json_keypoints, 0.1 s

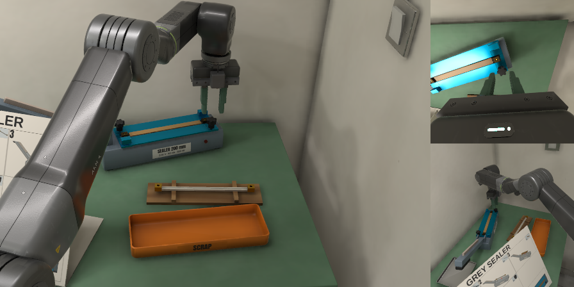R 821 18 120, 0 0 -100, 53 -84 0, 32. Base. Camera -238 -389 780, 78 29 -56, 38 -92 5
{"arm": {"points": [821.8, 18.3, 240.4, 807.4, 40.0, 120.5, 835.0, -3.6, 120.4]}, "base": [0.0, 0.0, 0.000]}

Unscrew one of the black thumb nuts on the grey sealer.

{"arm": {"points": [821.7, 18.7, 237.6, 807.4, 40.4, 117.7, 835.0, -3.2, 117.6]}}
